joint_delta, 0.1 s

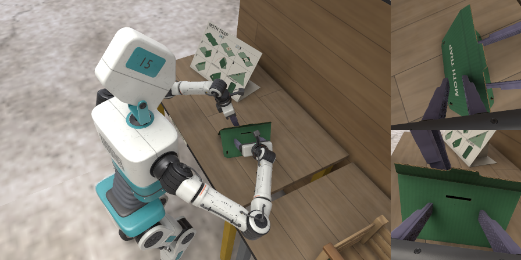R joints 47 60 -56 106 -83 41 -34, 527 -138 81, 39 72 -58, 88 -48 0, 100. L joints 69 4 -59 89 -130 101 39, 527 -53 132, 34 -18 -93, -48 -88 -1, 29. Torso joints 318. Base. Camera -267 -747 1284, 40 51 -76, 78 -63 -1

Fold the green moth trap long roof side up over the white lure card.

R501498499501495497506501 L503504505496509499492502 B500500500
